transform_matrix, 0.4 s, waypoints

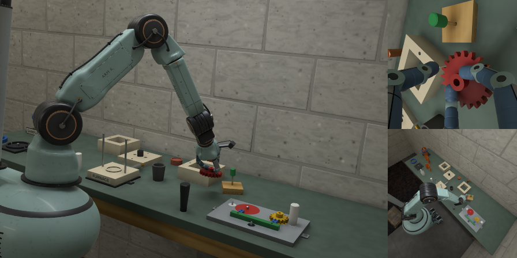R 533 -222 118, 61 6 -79, -79 7 -61, 30, tips 0 -29 147, 16 10 146, -20 10 149. Base. Camera -798 -892 606, 84 49 -23, 51 -86 7
matrix: -0.019 -0.788 0.615 0.533 -0.996 0.069 0.059 -0.222 -0.089 -0.611 -0.786 0.118; gripper: 0.030; thumb: 0.000 -0.029 0.147; index: 0.016 0.010 0.146; middle: -0.020 0.010 0.149
base: 0.000 0.000 0.000

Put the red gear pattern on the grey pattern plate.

matrix: -0.120 -0.706 0.698 0.499 -0.992 0.121 -0.048 -0.363 -0.050 -0.698 -0.715 0.093; gripper: 0.015; index: 0.011 0.009 0.144; middle: -0.015 0.009 0.147
